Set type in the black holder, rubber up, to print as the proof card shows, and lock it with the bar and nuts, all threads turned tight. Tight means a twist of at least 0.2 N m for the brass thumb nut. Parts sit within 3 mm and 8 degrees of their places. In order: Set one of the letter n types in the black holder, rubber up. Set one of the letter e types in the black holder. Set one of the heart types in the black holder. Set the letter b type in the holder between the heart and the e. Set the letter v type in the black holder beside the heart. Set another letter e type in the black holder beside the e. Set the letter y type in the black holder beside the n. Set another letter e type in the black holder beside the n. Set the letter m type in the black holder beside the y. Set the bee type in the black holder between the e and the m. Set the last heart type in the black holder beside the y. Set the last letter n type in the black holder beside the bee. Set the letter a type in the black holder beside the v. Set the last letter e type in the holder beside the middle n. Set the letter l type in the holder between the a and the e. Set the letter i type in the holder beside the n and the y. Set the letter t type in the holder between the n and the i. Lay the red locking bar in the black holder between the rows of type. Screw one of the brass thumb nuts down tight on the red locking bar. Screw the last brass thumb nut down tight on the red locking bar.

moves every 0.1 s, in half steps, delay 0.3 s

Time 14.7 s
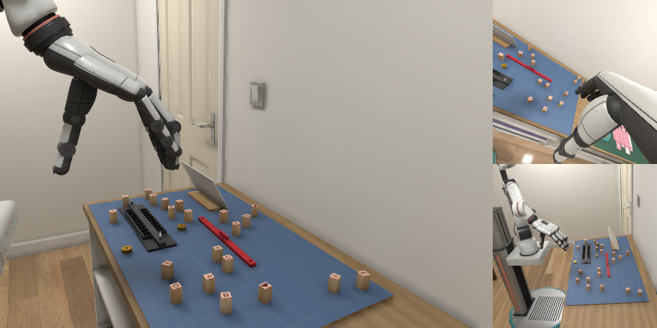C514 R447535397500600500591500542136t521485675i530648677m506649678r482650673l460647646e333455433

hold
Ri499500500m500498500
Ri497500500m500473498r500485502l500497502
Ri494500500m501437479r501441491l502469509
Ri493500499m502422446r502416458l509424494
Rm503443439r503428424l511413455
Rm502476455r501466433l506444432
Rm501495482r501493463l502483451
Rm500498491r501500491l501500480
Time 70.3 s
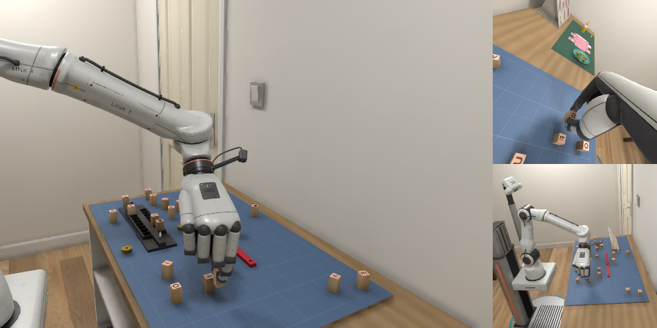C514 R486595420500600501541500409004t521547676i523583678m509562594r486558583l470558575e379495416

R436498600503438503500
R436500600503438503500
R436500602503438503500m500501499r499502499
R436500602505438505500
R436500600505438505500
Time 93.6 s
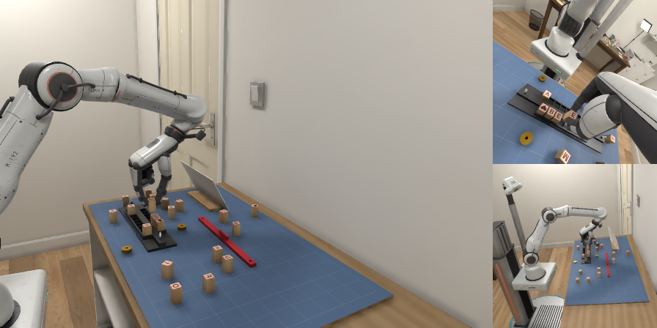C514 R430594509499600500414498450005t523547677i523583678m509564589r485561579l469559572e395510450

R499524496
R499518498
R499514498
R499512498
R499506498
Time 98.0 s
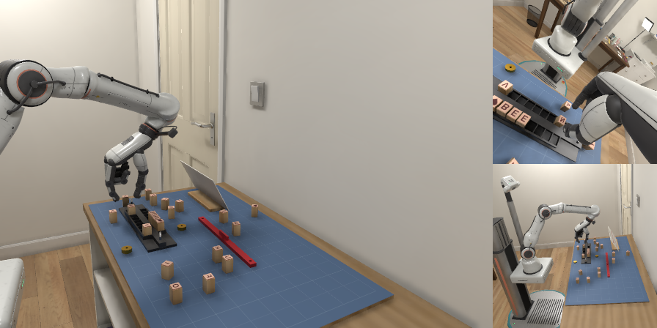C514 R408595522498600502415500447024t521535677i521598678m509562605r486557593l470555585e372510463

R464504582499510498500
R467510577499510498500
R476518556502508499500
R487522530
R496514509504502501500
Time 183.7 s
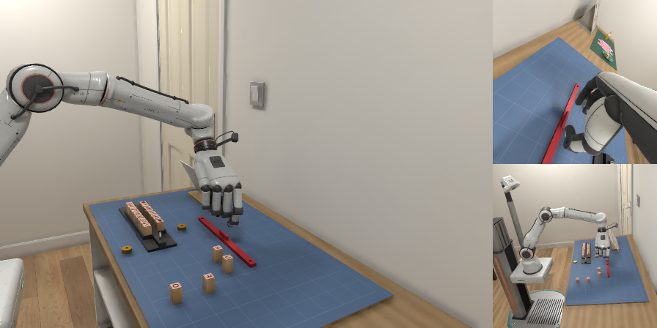C514 R485601489499600503550503414035t522527663i522605664m509562605r486557594l470555585e384511454

R498530499t501502495i501498495
R498520499t502508491i502492492
R498514499t502512492i502489493
R499508498i501490497
R499508498t499499503i500500501m500500499r500500499l500500499
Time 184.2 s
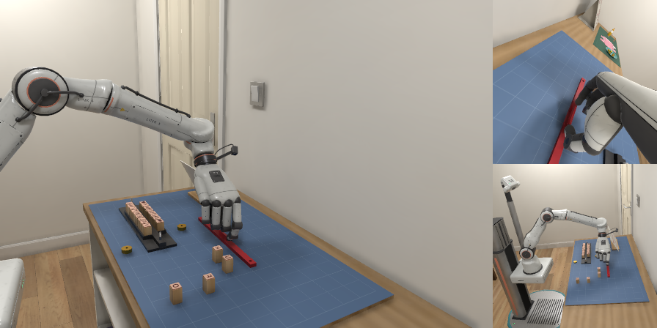C514 R485611489499600502550503414034t522528662i522605663m509562605r486557594l470555585e386513456

Rt499502503i500496500m500500496r500500496l500500496
R498506499t500507502i501494499m500499495l501500496
Rt500508499m500500495r500500496l501501496
Rt501509496i501493496m500500495r500500496l501501496
Rm500500495r500500496
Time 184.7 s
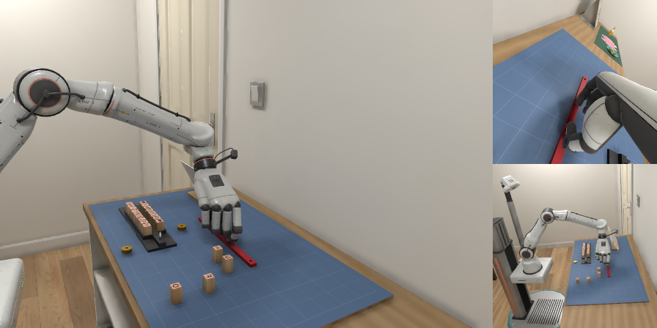C514 R485613489499600503550503413028t523532658i523600658m509562604r486557592l470555583e386514456

Rt501508497i501493497m500500496r500501496l500501497
R498498499t501507498m500500496r500501496l500501497
R498480499m500500496r500501496l500501497
R496460499m500500496r499501496l500501497
R477438506t501509495i501491497m500501497l500501497
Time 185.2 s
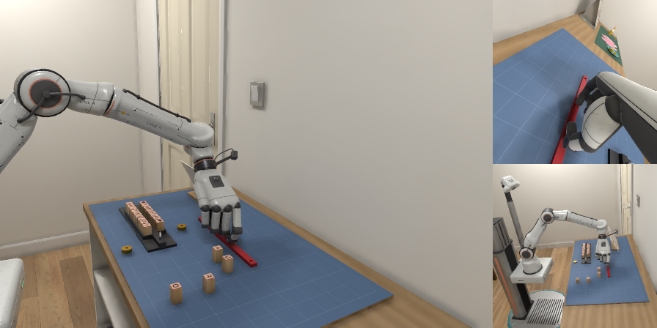C514 R485614489499600503550503413026t523533657i523599656m509561596r486557586l470557577e386514456

R450428513500498500500
R417446524498498499500m500502498r500502498l500501499
R394474530
R383492535498500499500
R379496536
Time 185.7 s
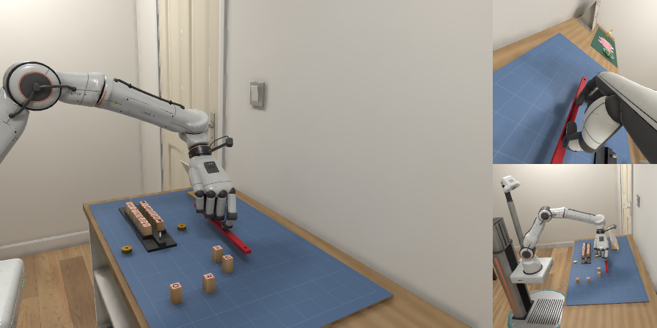C514 R480602491499600503551503414026t523534655i523600657m509562591r486558581l469558573e380509454

R379498536496500501500
R381500534
R386500532499500502500
R396500530499500502500
R421500523
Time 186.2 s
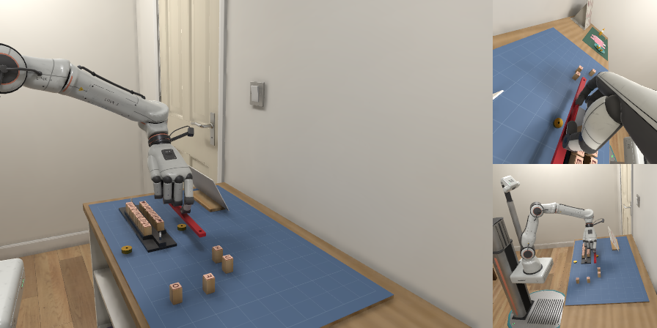C514 R449599501502600500551499414027t523534655i523600657m509564589r486560580l469559572e364501451

R448502514499500502500
R474502505
hold
hold
hold
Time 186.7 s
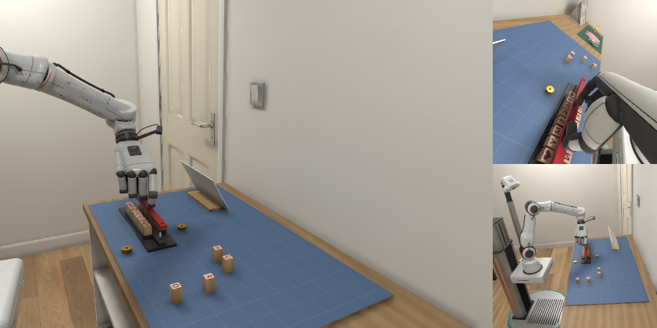C514 R425599508503600499551497414027t523534655i523600657m509564589r486560580l469559572e355499450

hold
hold
R499508498499498502500
R499516498495498503500
R499512498
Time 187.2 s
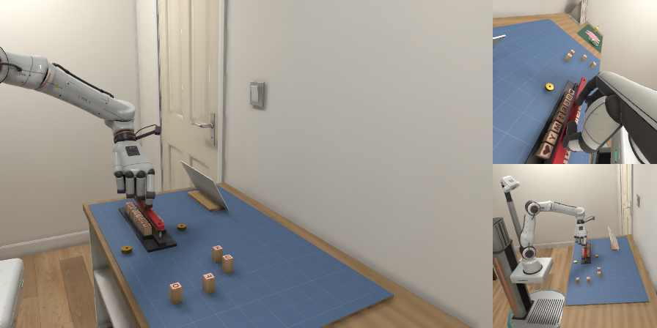C514 R424599508502600499551498414027t523534655i523600657m509564589r486560580l469559572e355499450

hold
hold
R499502498
R499508498
R499512498
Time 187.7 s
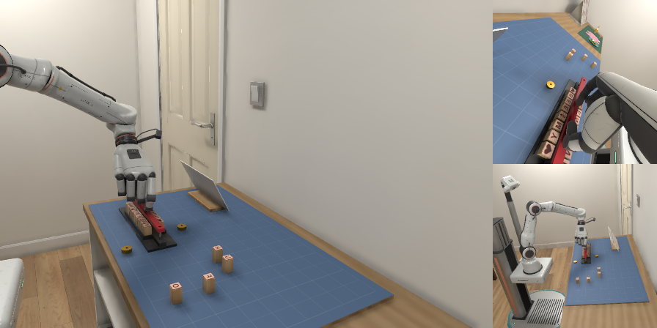C514 R424602508500600496552497415027t523534655i523600657m509564589r486560580l469559572e357500452

R499510498
hold
Rt501507498r499501499
hold
hold
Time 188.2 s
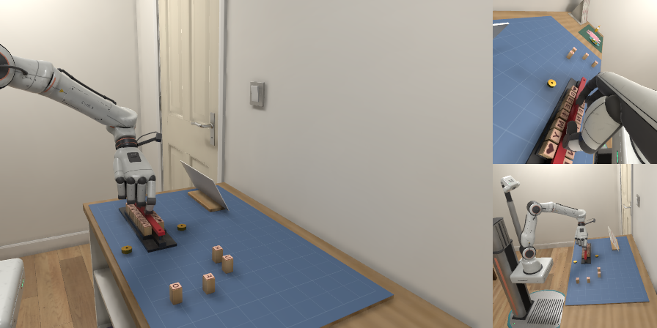C514 R424604508500600496552497415027t523534655i523600657m509564589r486560580l469559572e357500453

R499508498
R499518498
R499520496499500498500
R499516498
R499514496
R499514496
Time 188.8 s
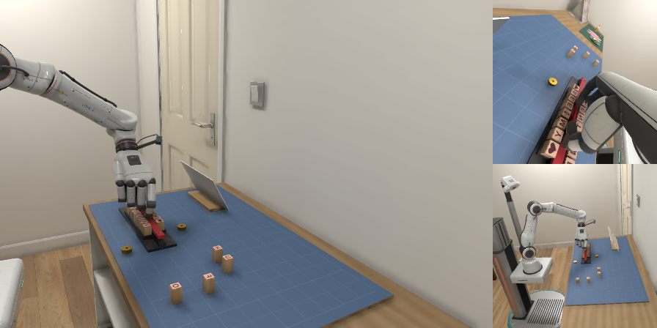C514 R424607508500600496552497414027t523533654i523599656m509564589r485561579l469559572e357501454

hold
hold
R499506496t500504500i500496499
R499500496t500501500i500499500
R499496498t500499500i500501500
R499494498t500498500i500501501
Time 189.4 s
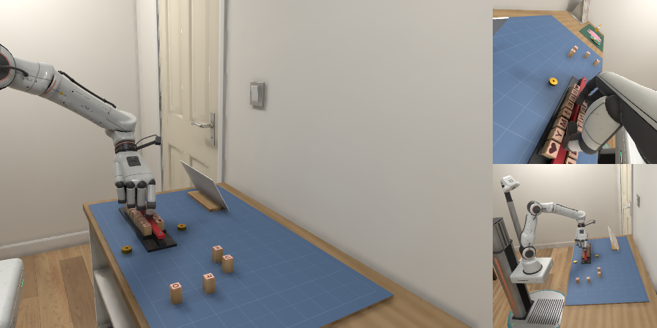C514 R424607508501600497552497415027t523533653i524599656m509564589r485561579l469559572e357501454

R499488498t499498502i499502503
R499482498t498498502i499502504
R499474498t496497506i499503506
R499468498t498498505m500499506r501497504l500500503
R499464498t499499505i499502503m500499508r500497509l501497507
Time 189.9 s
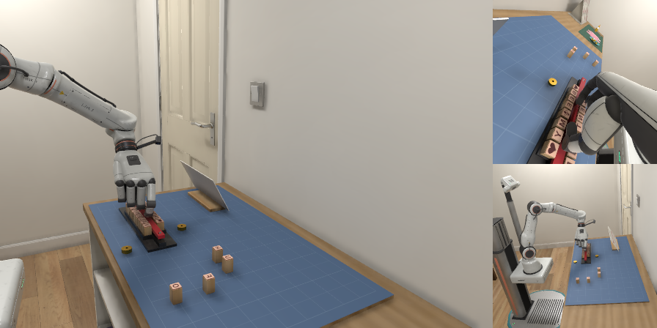C514 R424606508501600496552496415031t523531654i523601657m509564589r485561579l469559572e357501454

R499466498m500499508r500498506l501498505
R501480498m500500509r500499504l501497507
Rt501500501m500499508r500500503l501499506
hold
Rm500500503r500500503
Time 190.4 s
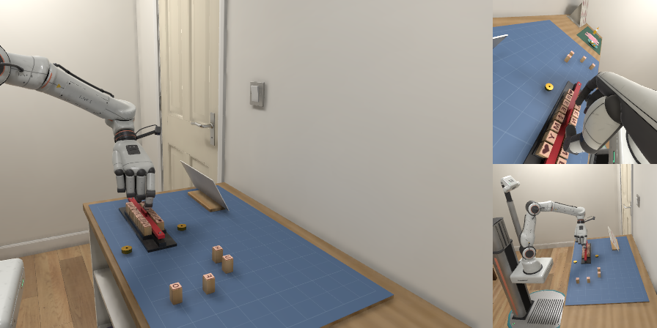C514 R424598508501600496552496415034t521528661i522605664m509562597r486558587l469557578e356499451

R499500498r500500503
R499512498504500501500r500500503
R499526496507500502500r500500503
R500532494509500504500
R499528496509500502500t501502495i501497495
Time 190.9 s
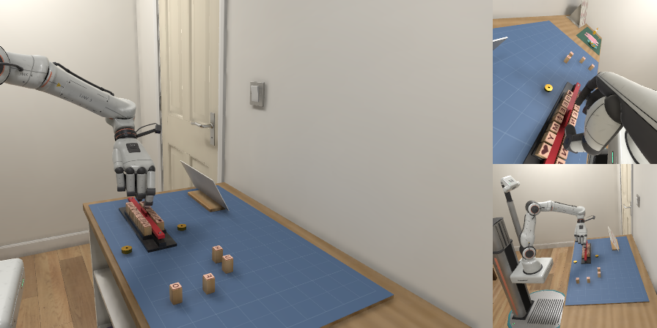C514 R424597508501600496552496415034t522528662i522605664m509562605r486557591l470556584e356499451

R499520496506500500500t502508493i502492493
R499512498t502511493i502489494
R499508498t500503500i500501500
R499508498t500501498i500498498m500500498r500500499l500500499
Rt501504497i501496497m500499495r500500496l501500496
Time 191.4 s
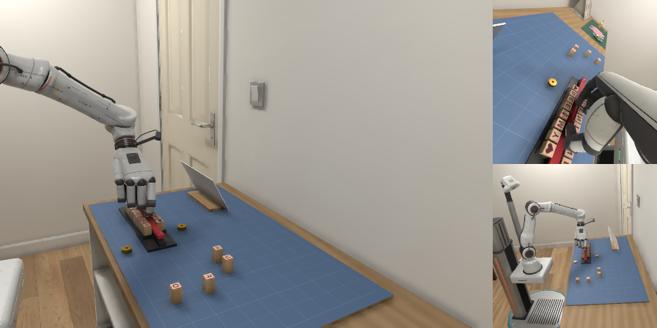C514 R424605508499600502552503415029t523531658i523601659m509562605r486557594l470556584e356499450

Rt501507496i501493497
Rt501509497i501492498m500500495r500500496l501501496
Ri501494499m500500495r500500496l501501496
Rt501505500i501495500r500501496
Rt500504500i500496500m500500496r500501496l500501497
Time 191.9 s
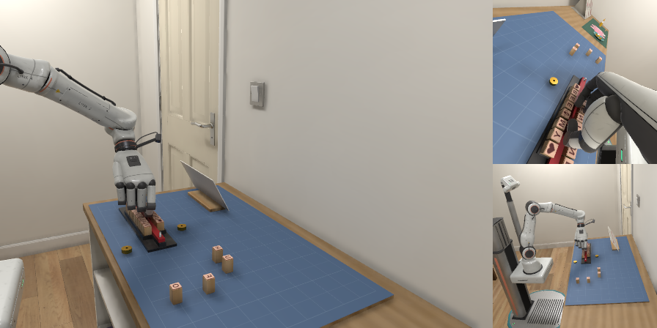C514 R424607508499600503552503415016t524540653i525593654m509561601r486557590l470556581e356499451

R499496498t500495503i499506503m500500509r500500507l500499507
R499480498m500501509
R499464498m500501508
R499458498m500501503
R499462498
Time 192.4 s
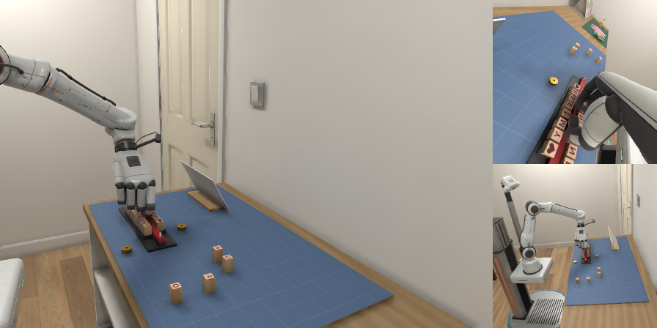C514 R424606508499600503552503415006t525547653i525586654m509561597r486557586l470557578e356499451

R501476498
hold
hold
hold
hold
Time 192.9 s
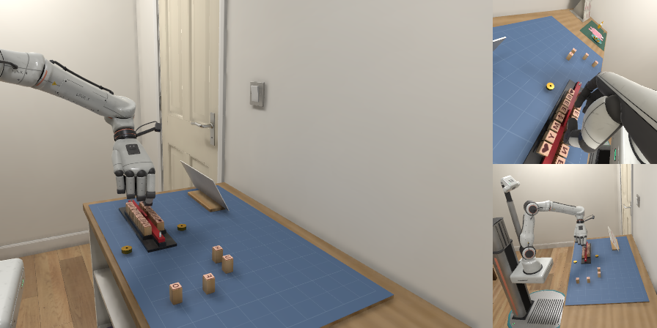C514 R424598508499600503552503415015t524541655i525593656m509562606r486557594l470556585e355498448

hold
Rt500499501i500501502
Rt500490511i498513514m499498513
Rt500472521i502533522m497516546
Rt499456520i504547517m498556567
Rt500455509i507536507m500577556
Rt498472500i508521499m502562525
Rt498488498m502531504
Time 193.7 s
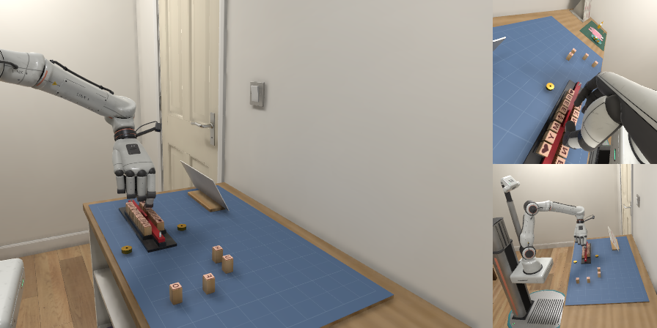C514 R424598508499600503552503415033t525530666i523608671m508561623r486557594l470556585e355498448

Rt498495499i504504499m501518499
hold
hold
R498492494500490500500t500504501i500494501m500494500
R499488488500476500500t499510501i500489501m500487500
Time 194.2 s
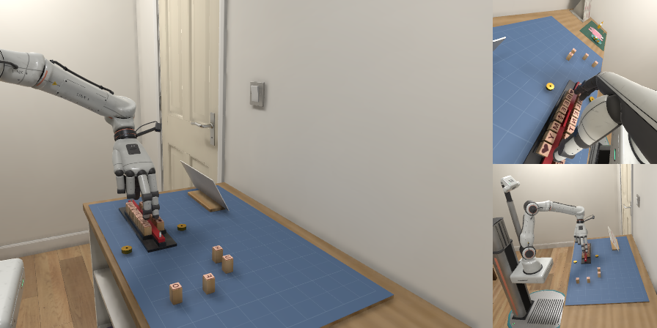C514 R424598508499600503552503415136t522485676i533648677m508641678r486557594l470556585e355498448

R498490478500456500500t499515501i500488500m500487500
R501496471500438500500t499514500i500489499m500488500
R500496463500422500500t500512500i500489500m500488500
R499496457499412498500t500512500i500487500m500488500
R499496457501410498500t500514500i500486500m500488500
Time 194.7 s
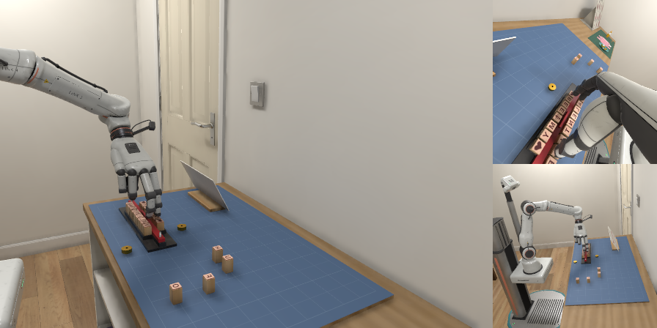C514 R424596506498600502567503426122t521494677i534638678m509637678r486557594l470556585e351496442

R497498459501412498500t500512500i500488500m500488500
R499498465501426498500t500511500i500487500m500488500
R498498469501440498500t500510500i500488500m500488500
R500498475502450499500t500510500i500488500m500488500
R501498479502458499500t500509500i500489500m500488500
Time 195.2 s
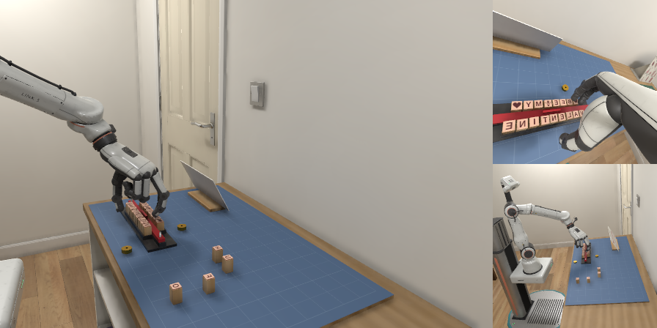C514 R424596496497600500600503497083t521514676i534618678m509619678r486557594l470556585e334494415

R502498483502466499500t500509500i500496500m500495500
R502498485502470499500t500508500i500496500m500496500
R502498485502472499500t500501500
R500498485502472499500t500499500
R500498485500472500500t501500500
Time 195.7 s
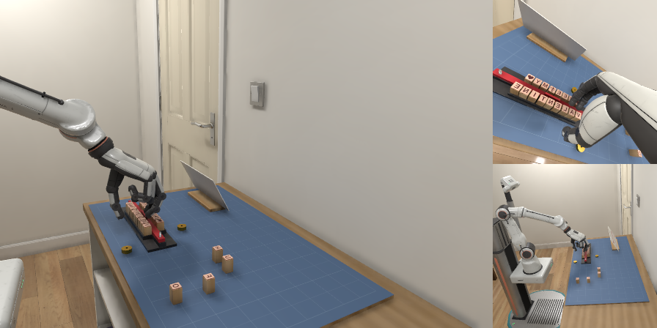C514 R424596490498600499590502543051t521529677i534601678m509601678r486557594l470556585e323496409

R500500485500472500500t501506499i500498499m500498499r500500499l500500499
R500500485500472500500t500502500i500499500m500499500r499500500l500499500
R500500485500470500500t500502500
R500500485500468500500t500505499i499497500m500497500r500500497l500500498
R500500484501466502500t499500500i500501500m501500500r500500501l501500500
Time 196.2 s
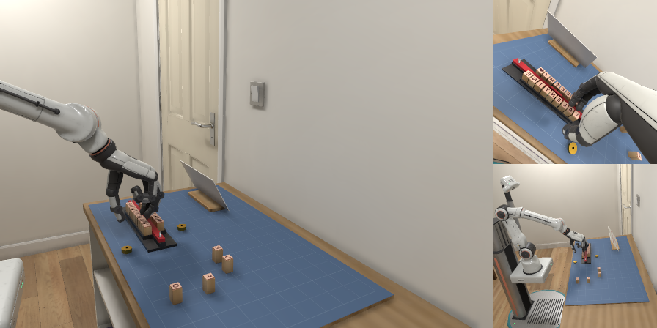C514 R424596486499600499575501566046t522532676i534599678m509599678r486557594l470556585e320497411

R501500481501462502500t500499500r500500501
R501500481502456499500r500500502
R501500479500452500500m500501500
R502498475501446502500
R501500471501440502500
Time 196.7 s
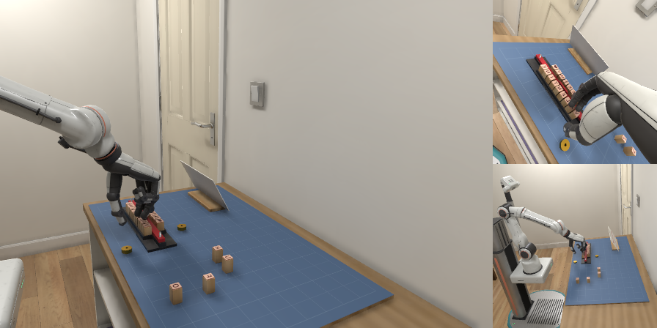C514 R424596482500600499551501586042t521535676i534598678m509598678r486557593l470555584e322496416

R502502468499436502500
R502502468499430502500
R501502467499424502500
R501504465497426503500
R500508467497432503500
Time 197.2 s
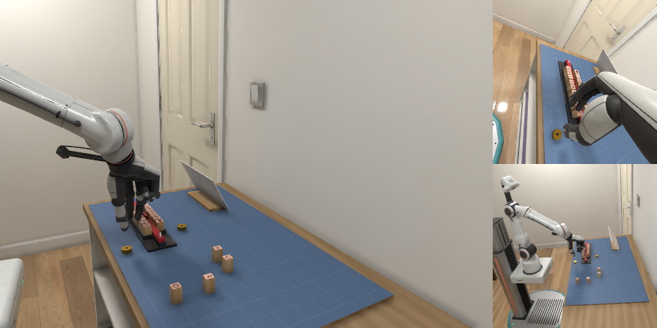C514 R424596476501600501500499600044t522534676i534599678m509599678r486557594l470555585e335494422

R500518475497448503500
R500526484497468503500
R500520492497484503500
hold
hold
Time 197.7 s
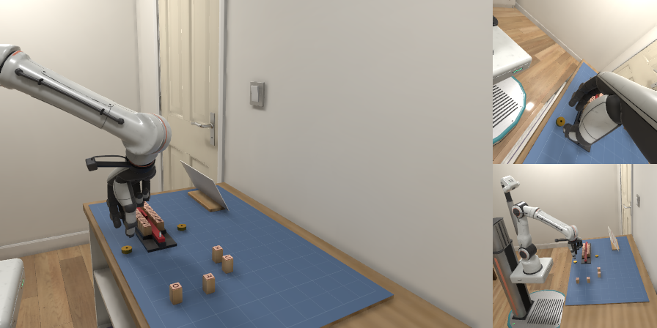C514 R424597468501600502441499581044t522534676i534599678m509599678r486557594l470555585e354494426

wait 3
R499500498
hold
R498500499
hold
hold
R500512500
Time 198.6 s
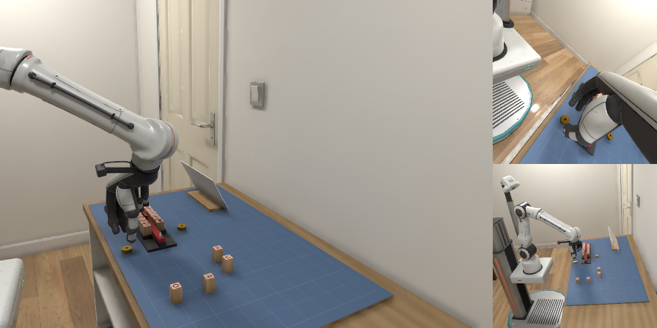C514 R424600467500600500435500576044t522534676i534599678m509599678r486557594l470555585e357495426

R500526500
R499534498
R499534498t500502500i500498500m500498500
R498532499t500508500i500493500m500492500
R498526501t500511500i500489500m500489500
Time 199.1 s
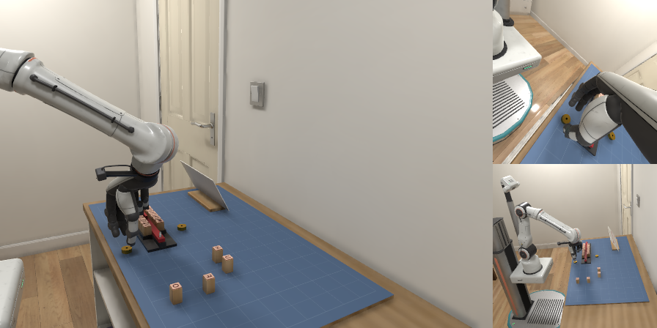C514 R424603467500600500435500576044t522534676i534599678m509599678r486557594l470555585e358495427

R500514500t500510500i500489500m500489500
R499504498t500510500i500489500m500488500
Rt500509500i500495500m500495500
Rt500497500i500495500m500501500
Rt500503498i499499499m499497498
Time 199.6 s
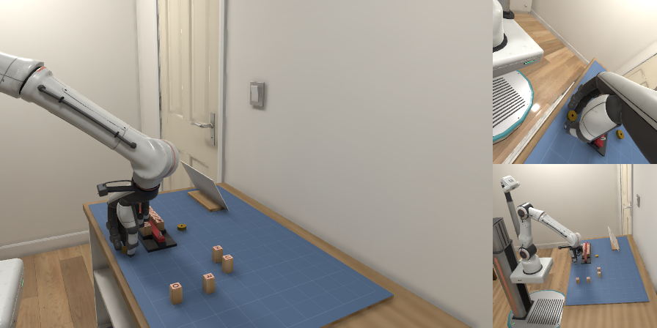C514 R424611467500600500435500576024t522544676i534589678m509589678r486557594l470555585e362496427

Rt500507497i499497498m499494497r500501497l500501497
Rt500510498i499498499r500500496l501500496
Ri499497499r500500496l501501496
R500496500t500509498m500496499r500500496l501501496
R500482500r500500496l501501496
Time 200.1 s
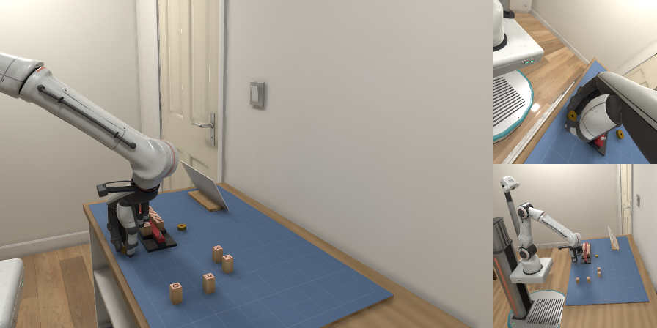C514 R424611467500600500435500576020t522544676i534585678m509586678r486557593l470555584e362496427

R502462501r500501496
R524444512500494500500i500496499m500495498r500501496l500501497
R548436525500488500500t500509498m500494498r500501496l500500497
R569454535501484502500t500510497i499495498r499501496l500501497
R579478541501482502500t500511496i499494498m500493497r499501497l500501497
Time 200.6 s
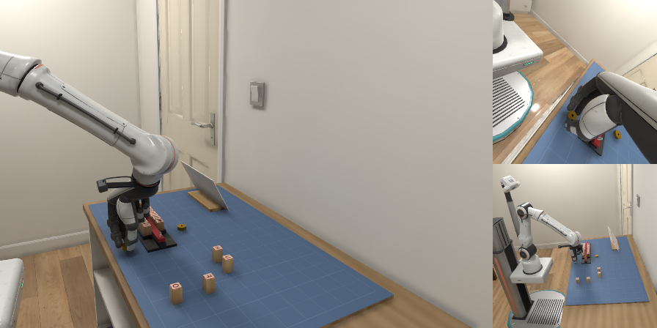C514 R425607467500600500435500576019t522546676i533585678m509586678r486557586l471557578e360496427

R563500533498486501500r499501497
R539508521499490498500i499495499r500502498l500501498
R517506508t500512497l500501499
hold
Rr499502499
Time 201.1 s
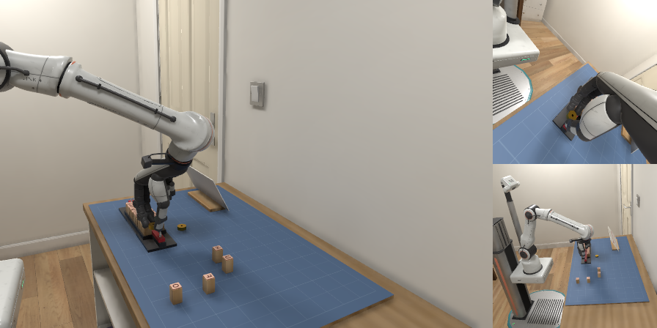C514 R441597476499600500426499567018t522546676i534584677m509585678r486558581l469558573e375501432

hold
R500502500
R500510500
R499518498502500499500
R499518498
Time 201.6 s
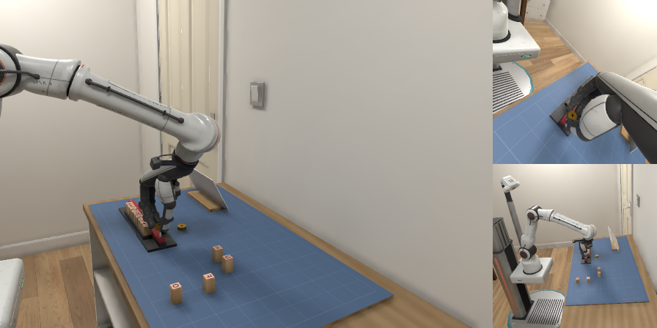C514 R444598477500600501424500565018t522546676i534585678m509585678r485561579l469560572e378502433

R499516498
hold
R498502499
hold
hold
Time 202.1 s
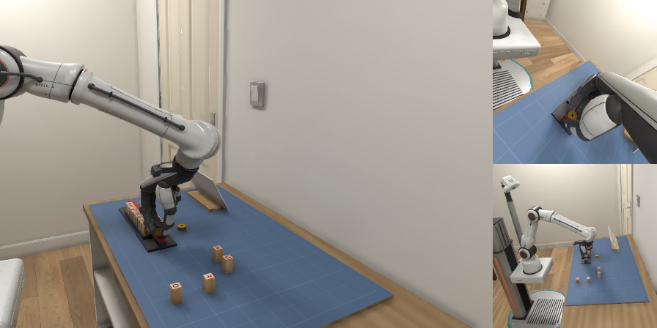C514 R444603477500600501424499565018t522546676i534584678m509585678r485561579l469560572e379503433

R499502498498514501500t499513497i499494498
R499502496498530501500t499514496m499493497
R499502496500550500500t500514496
R499502496499570498500
R497502497499584498500
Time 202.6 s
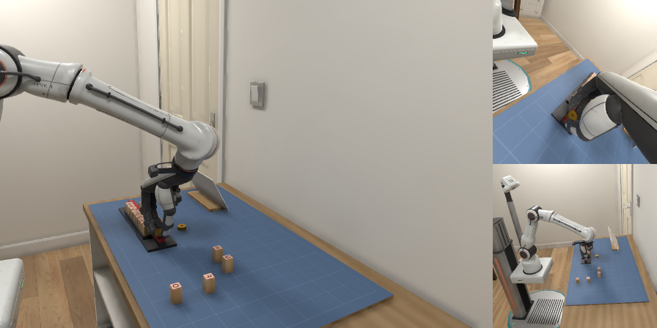C514 R444603477500600501429499571018t521546676i534584678m509585678r485561579l469560572e379503433

R498502499501592498500
R498502499501592498500
R497502497501588498500
R498502499501580498500
R498502499499572496500
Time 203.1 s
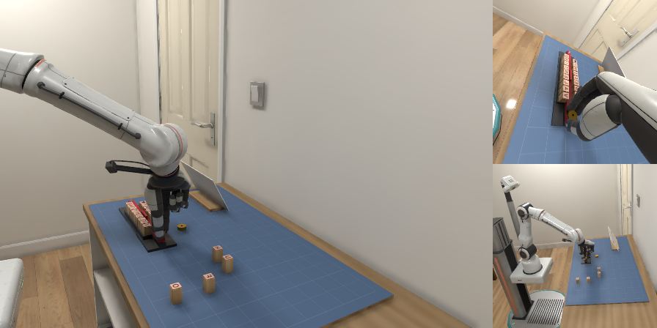C514 R444603477499600500494500600017t521546676i534584678m508586677r485561579l469560572e362496427

R498502499499562496500
R498502499499554498500
R498502499499548498500
R498502499499542498500
R498502499498536499500
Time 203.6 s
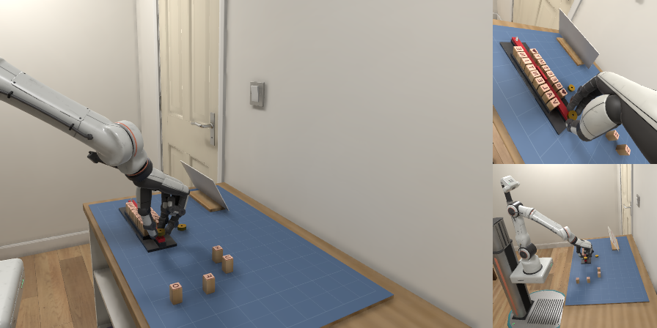C514 R443603477499600501558500581017t521546676i534584678m508586678r485561579l469560572e341493423

R498502499498532499500
R498502499499530498500
R498502499500528500500
R498502499498526501500
R498502499498526501500
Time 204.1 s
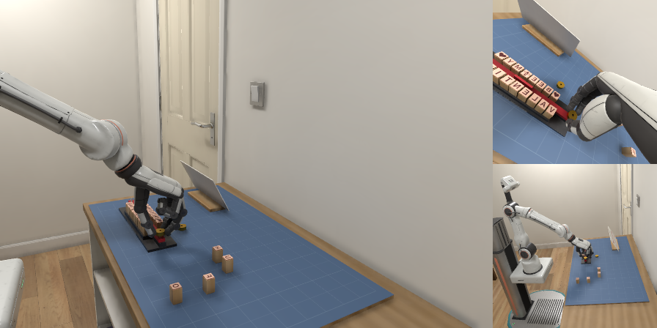C514 R443603477500600501584500555017t521546676i534584678m508586678r485561579l469560572e333494420

R498502499500528500500t502513497i499493498
R498502499500528500500
R498502499498530501500
R498504499498534501500
R498504499498540501500
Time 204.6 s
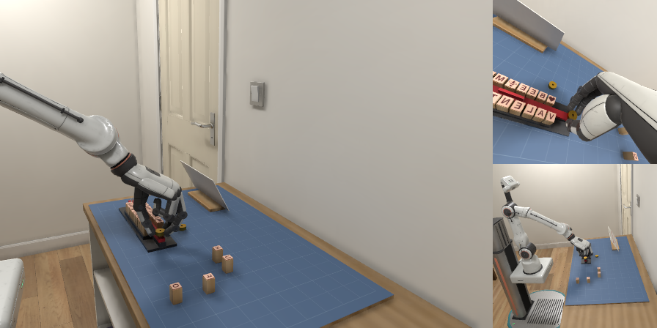C514 R443603477500600501595500532017t520547676i534584678m508586678r485561579l469560572e331494419

R498502499498548501500
R500502500498562501500
R500502500498576501500
R500502500498586501500
R500502500498594501500
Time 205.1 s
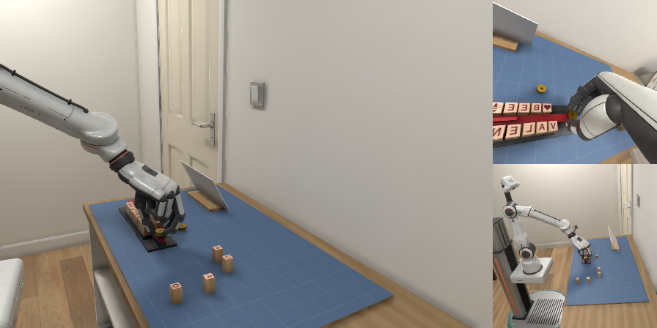C514 R443603477500600501600500493017t521547676i534584678m508586678r485561579l469560572e334494419

R502502499498596501500
R502502499499598502500
R502502499499598502500
R501502498499596502500
R499502498499598502500t503513496
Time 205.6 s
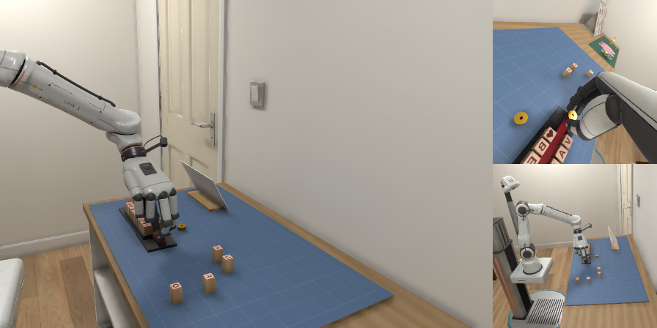C514 R444603478501600501560500420017t521546676i534584678m508586678r485561579l469560572e350494432

R499502498501598504500
R501502498501598504500
R501502498501596502500
R499502498501598502500
R499500496502596501500
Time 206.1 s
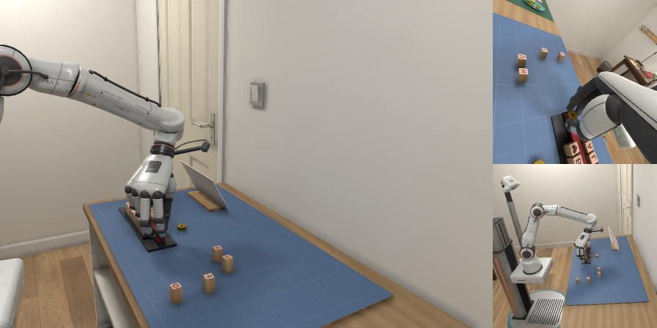C514 R444603478501600501473501404017t521546676i534584678m508586678r485561579l469560572e370503448

R499502496502598501500
R499500496502596501500
R499500496502588501500
R499500496502576501500i498493498m500493498
R499500496504556499500
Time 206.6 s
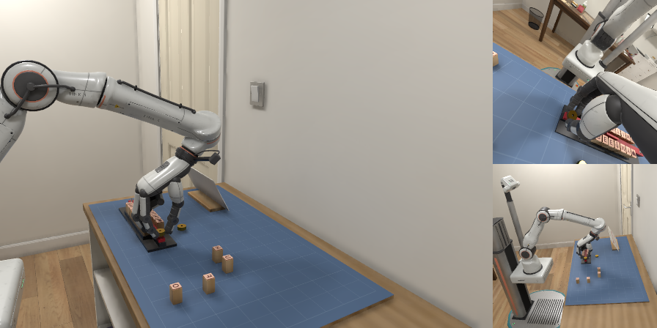C514 R444603477501600499407500464017t521546676i534584678m508586678r485561579l469560572e385510448

R499500498504538499500
R499500498502518499500
hold
hold
Rt502510498i498494498m500494498
